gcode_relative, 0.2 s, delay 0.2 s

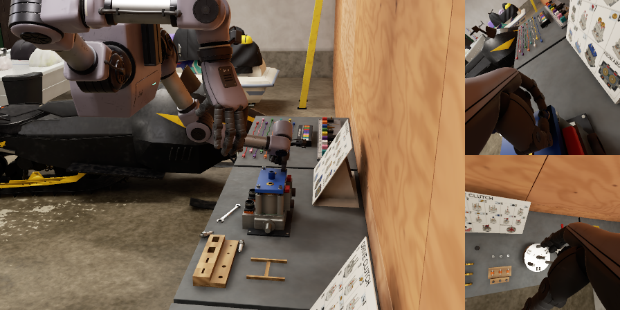R 377 -456 1452, -40 23 -89, 71 -54 -46, 96, tips 15 -12 123, 26 105 124, 5 106 125, -16 106 122, -40 102 103. L 436 562 973, 0 0 -100, 19 -98 0, 3, tips 15 -32 108, 22 -57 110, 5 -43 74, -11 -40 66, -27 -38 59. Base. Camera 575 -1444 1753, -16 93 -33, 99 16 -2

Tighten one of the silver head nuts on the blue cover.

T2 G91 G1 X0.9 Y1.0 Z-0.7 A0.0 B0.0 C-11.1 S0.0
T2 M100 (thumb) 2.2 -18.2 -8.0
T2 M100 (index) -1.1 15.3 -10.8
T2 M100 (middle) 0.0 0.1 -2.5
T2 M100 (ring) 0.0 0.0 -2.8
T2 M100 (little) 0.0 0.1 -2.7
